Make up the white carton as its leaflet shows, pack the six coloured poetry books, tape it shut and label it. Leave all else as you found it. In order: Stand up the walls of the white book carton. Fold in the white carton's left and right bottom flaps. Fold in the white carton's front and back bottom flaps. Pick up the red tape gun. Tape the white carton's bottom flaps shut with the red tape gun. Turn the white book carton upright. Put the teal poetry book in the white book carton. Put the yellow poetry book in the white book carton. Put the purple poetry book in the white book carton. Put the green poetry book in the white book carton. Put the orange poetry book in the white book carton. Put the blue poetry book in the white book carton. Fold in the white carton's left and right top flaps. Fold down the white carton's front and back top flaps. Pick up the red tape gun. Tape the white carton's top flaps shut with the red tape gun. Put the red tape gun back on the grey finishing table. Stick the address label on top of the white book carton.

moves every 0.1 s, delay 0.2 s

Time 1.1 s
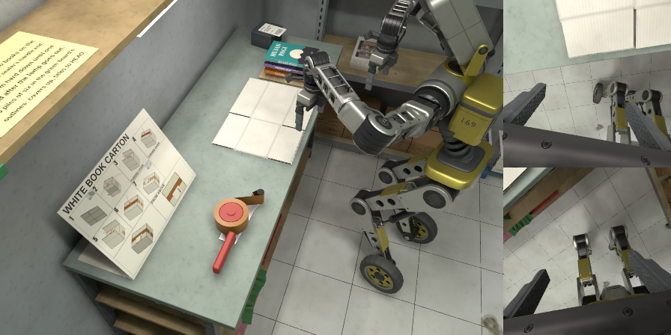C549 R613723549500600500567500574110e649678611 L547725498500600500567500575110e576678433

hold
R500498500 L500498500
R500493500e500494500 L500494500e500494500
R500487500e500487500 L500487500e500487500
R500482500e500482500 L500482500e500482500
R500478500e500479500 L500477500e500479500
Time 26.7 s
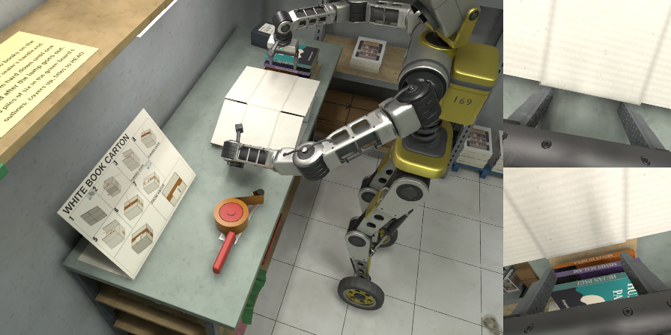C549 R532737595508597523406500534090e597681600 L497769499522577560594500466090e539699429

hold
R509500501501499500495 L500496493495497502494
R519500502502499500490 L500490486491494504488e497482476
R523500503503499501500 L499485482490493504500
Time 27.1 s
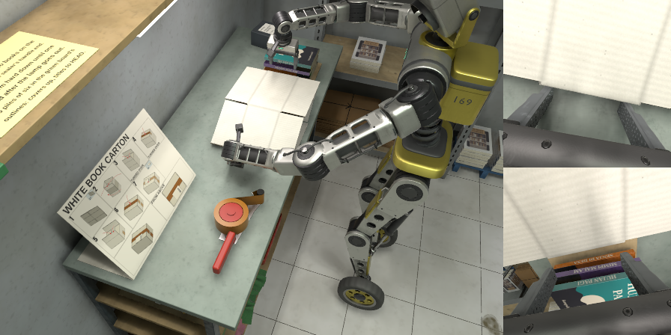C549 R533737595508597524406500533085e599681601 L497769498520579558595500467084e539698427

R522500502503498501495 L501486482489493504494
R520501503505495501500 L504488485489493504500
R518501504508493501494 L508490488489494504494
R516501504510493501500 L510491490489494504500
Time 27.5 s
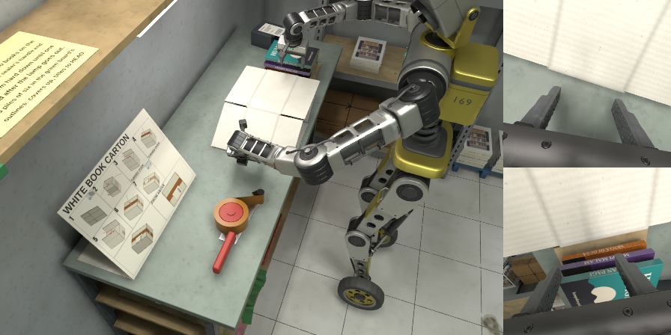C549 R543737597505595530404496529075e607682607 L497763491509588546597502478072e539688416

R516501505511493502495 L511492490489493504494
R517502505510492502500 L512492490489493504500
R519502504510492502495 L514491490490493504494
R519501504510492502500e514496508 L515491490490493504500
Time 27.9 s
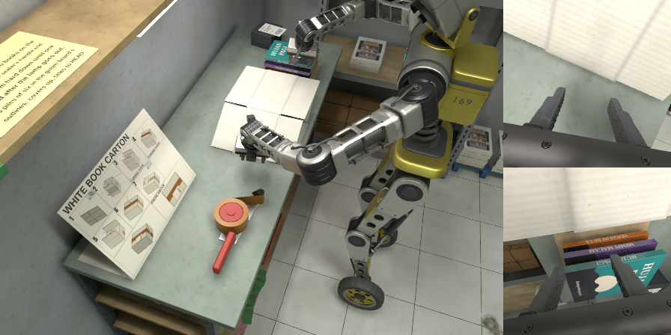C549 R550738598498589545402490517064e613682611 L502759486498595531599506487060e539682412

R520501504511492502489 L517491490488493505488
R524502505515490503500 L523490489484491506500
R530504505518486503493 L529489490483488508500
R530505500517485506500 L531491495492490513500
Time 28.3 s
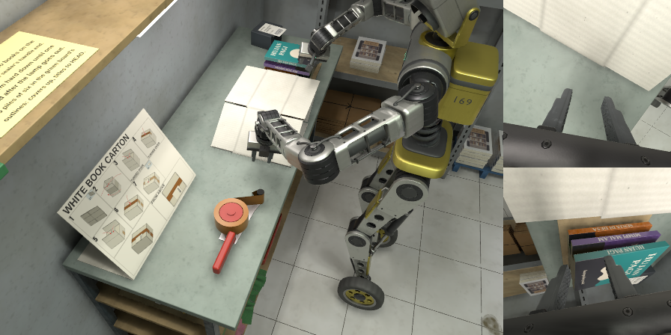C549 R560738600488579560401484500048e620681614 L510755481488599511599513497042e539678410

R527508494512485509500 L529494501503494518500e505502492
R522512486503484512500 L528499506510497521500
R518515481495484514500 L528501511513498521500
R512513482493486513500 L523501512512499517500
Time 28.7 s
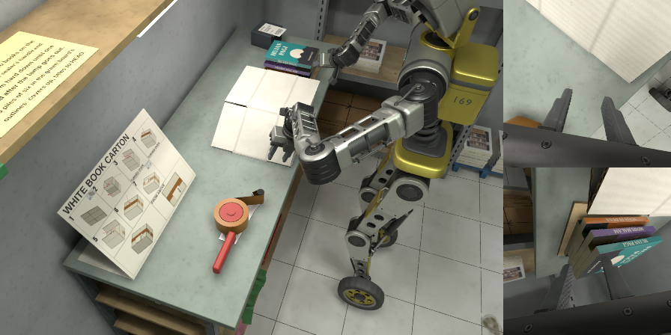C549 R572742598462564566407473473041e632683617 L524752481462592509592538508042e541680408

R507510484494489510500 L516501511509500514500
R504509485495491509500 L513501509508500512500
R503509485495491509500 L514501509508500512500
R501511479493488512500 L517502514510500516500
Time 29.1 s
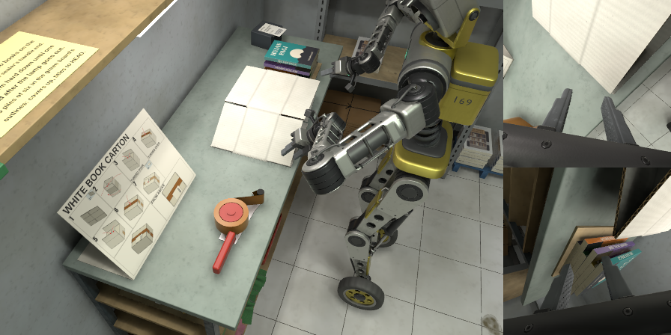C549 R576747590440561552420455461041e643684618 L532752486442578522581556517042e543688408

R497512473491484515500 L519502520513499520500e506535523
R492512468491483516500 L519501527515499522500e508540532
R487510466491483517500e496511496 L518500533515499523500e511542538
R482509465490482517500e491513495 L515500535515499523500e514539541
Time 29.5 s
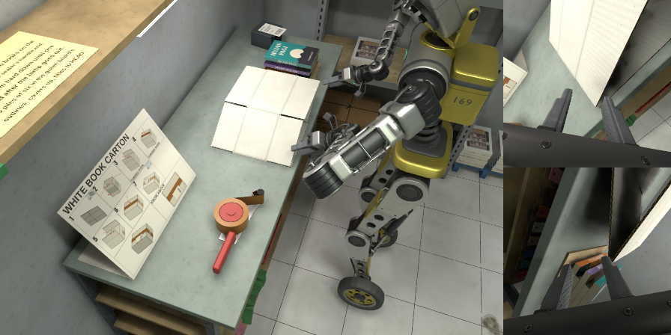C549 R575751581422553533437438453041e647686618 L539753493425558532566570527042e545698413

R481507468491483516500e489513495 L512498533514500522500e518534535
R488504481495489510500 L508498520509500514500e514521519
R496501493 L503499506
R500499499
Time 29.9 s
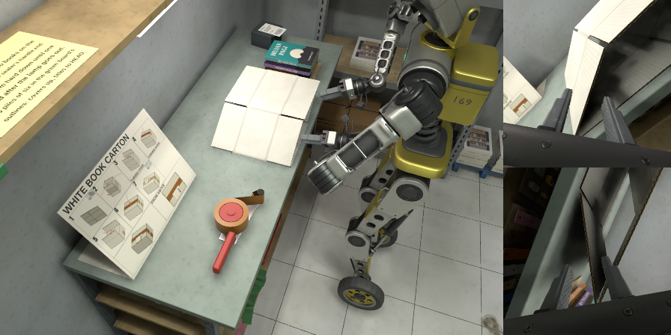C549 R568755566406535505467419451041e644692616 L546753507411523540541580544042e551716430

hold
hold
hold
hold
L501500499
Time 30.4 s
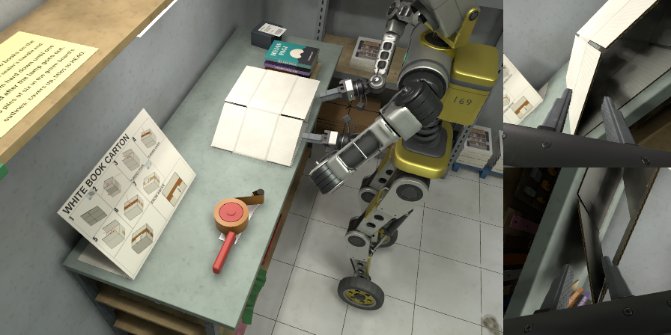C549 R568755566406534504469419451041e643692616 L546753507411521540540580545042e553717431

hold
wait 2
R484507497496500500500 L485505504497500500500
R468514494494500500500 L471510507495500500500
R466514496496500500500 L468510509496500500500
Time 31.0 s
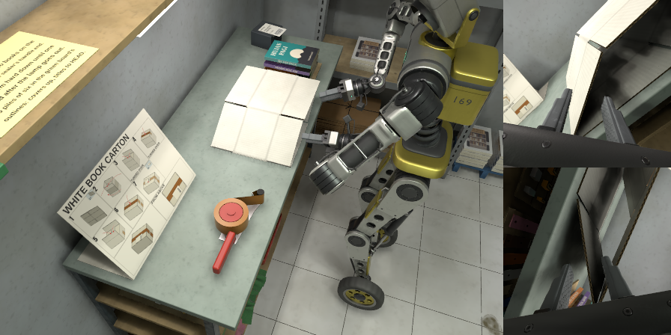C549 R568755566406534504469419450041e643692616 L546753507411521540540580545042e553717431

R472510499499500500481 L473507509498501500480e492492504
R481505499 L482501506e492492503
R488500498500500500474 L488496502500500500470
R494497497 L493493497
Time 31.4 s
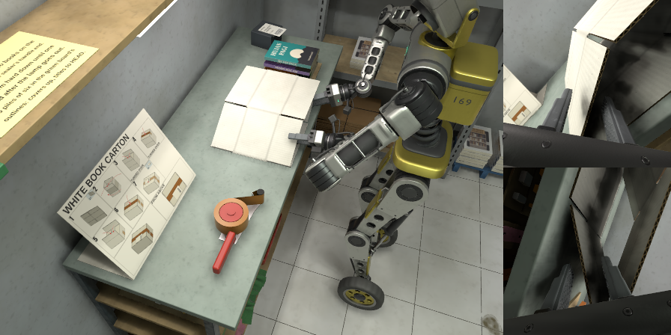C549 R554761564406534502469416455026e634697612 L534757511411523539539582541031e550714432

R498498497 L498494496
R499499497 L500498497
L501499499
hold
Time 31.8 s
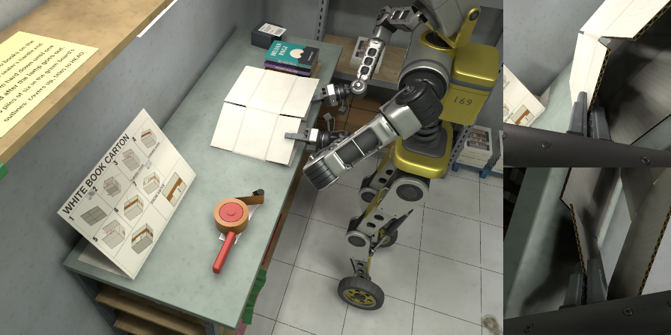C549 R551759564405533502470416455003e632698612 L530754510411522539538583541003e548712431

hold
R500494500501500496500 L501493500501500496500
R500486500503500493500 L501485500503500493500
R498478502506500492500e496480508 L497476501506501491500
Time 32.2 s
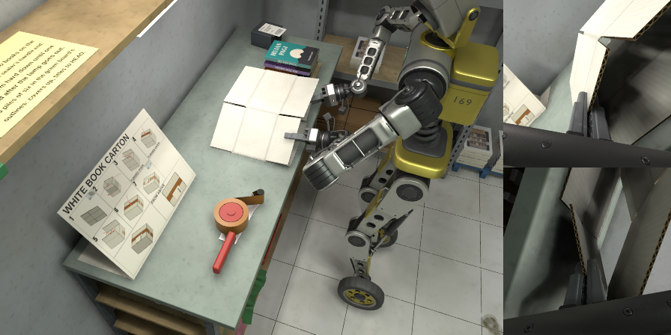C549 R551759563406533502470416455003e632697612 L530753510411522539538583541003e548711430

R495472503510500491500e490476507 L494470501510501489500
R491469504516500488500e483474505 L490468501516500488500
R488469506520499486500e476470503 L487468501520499486500
R487469507525497483500e467465498 L484467501525497482500
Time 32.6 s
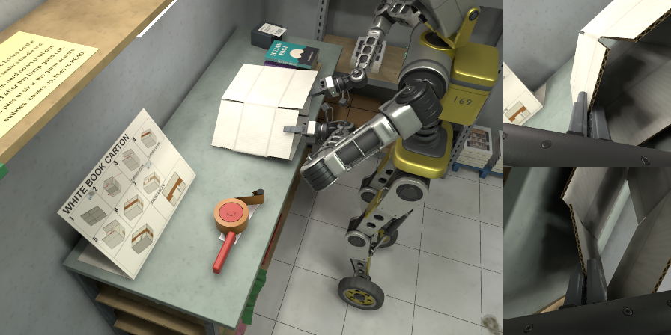C549 R550749564412547505458427445003e628686616 L528742510414531541550570551003e544704424

R489468507530495480500e460460492 L482465501530496479500
R492466505533493478500e455456484 L482466499533494477500
R496467503534491475500 L482468498534492474500
R500468501533489472500 L483472498532490472500
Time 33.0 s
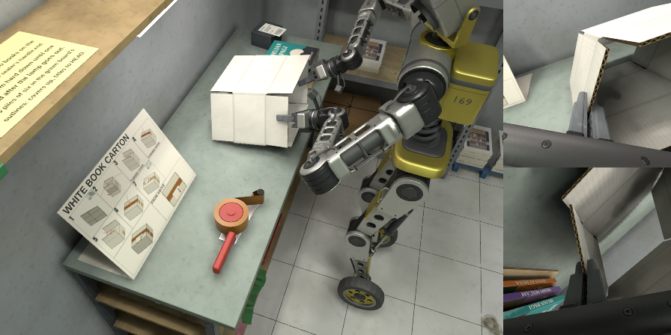C549 R545737566425563519448461424003e617673615 L521729510420537548559536572003e543698416

R504470499530488471500 L486475497529488471500e502483485
R508472496524488471500 L487478498523488470500
R510474494517489471500 L489480498517490471500
R510479493509492477500 L492485500509493477500
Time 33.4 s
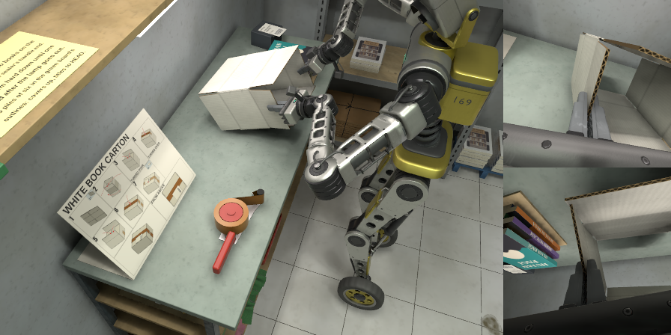C549 R545723567450576542458522412003e600653604 L514717509429545554547474584003e544691408

R509484493503495484500 L494488501503496484500
R508487494500496486500 L496490502500497486500
R508486493499497486500 L495489502499498486500
R512483490495499483500 L492486504495499483500
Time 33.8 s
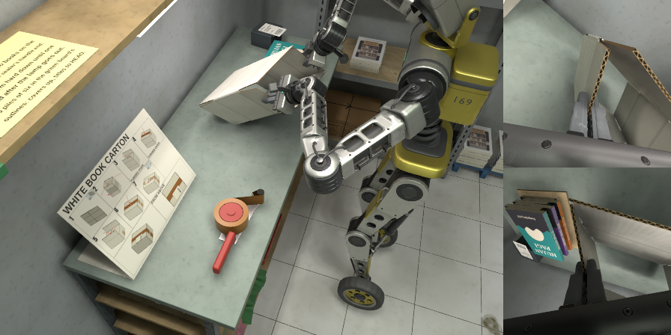C549 R550714564473583550481546413003e595644597 L510710508441561553523450583003e542684408

R515479488490502480500 L491483508489502480500
R516479487483509483500 L490481514482509483500
R515480487478516488500 L489482518477516489500
R512484488475522493500 L489485522476522494500
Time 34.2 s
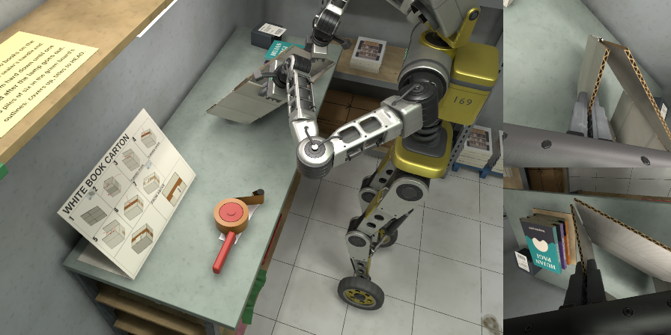C549 R556705558500592539493539408003e596641597 L506703511463583543510458590003e533675421

R509487489475526496500 L489490524475526497500
R506491490476530499500e524510522 L491494526476530501500
R503495491478533502500e529511524 L492498526478533504500
R502498492481534504500e531512523 L494502525481534505500
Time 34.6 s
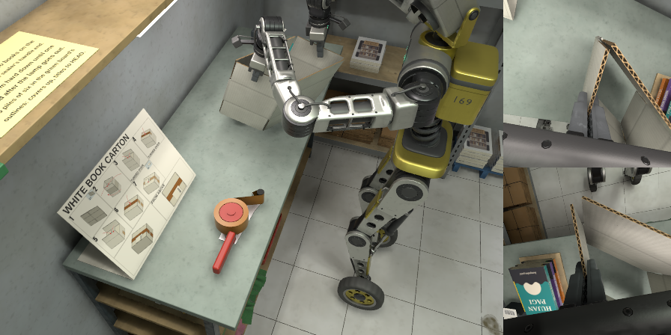C549 R560699554516599505466510406003e602644603 L502697520482596520535487593003e529666442

R500500493483533504500e532511521 L495505523484533505500
R499501494485529503500 L497507519486530505500
R498502496488525503500 L497507517489526504500
R498503497490520503500 L498508515492520503500
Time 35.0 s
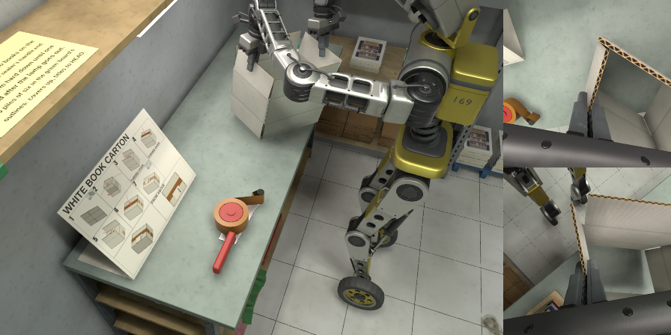C549 R561698550506595470424484437003e615649612 L499697530482598499577514563003e532658464

R498503498491515502500 L498508512493515502500
R498504500492509501500 L498510510494510502500
R499506501494504501500 L498511509495505501500
R499507501496502501500 L498512506
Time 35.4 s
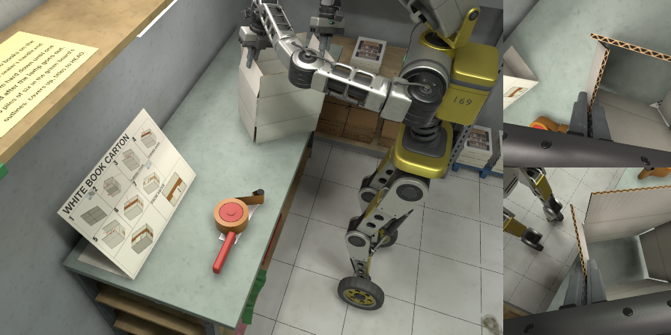C549 R561700549491589455408475470003e624654617 L498699537478597490592525530003e537657477

R499508501497500501500 L499512502499501501500
R499507500 L499511500
R500505500499499501515 L500509501500500500515
hold
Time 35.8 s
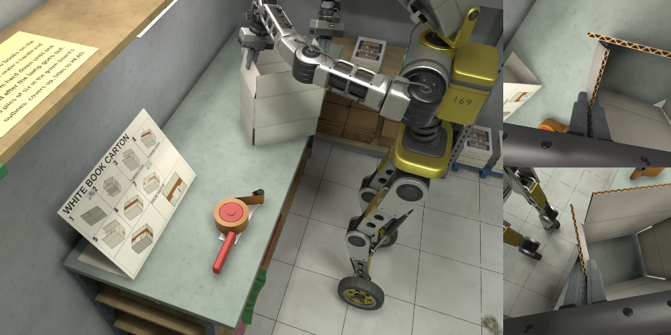C549 R561703550490587452407474474003e625656618 L498703539477596486593526526003e538658481

L501504501
hold
hold
hold
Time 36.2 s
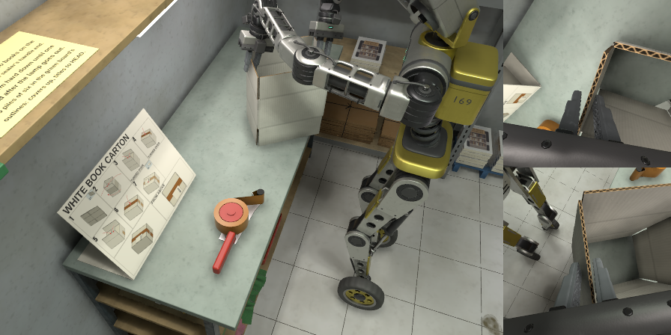C549 R560704550489587451407473473018e626657618 L498705540477596486593526526018e538659481

hold
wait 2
R490502499506502498522 L517506506502500495522
R480504497511503496538e469485487 L533511512505499489538e499506499
R475504493514503498500 L531510513507500483500
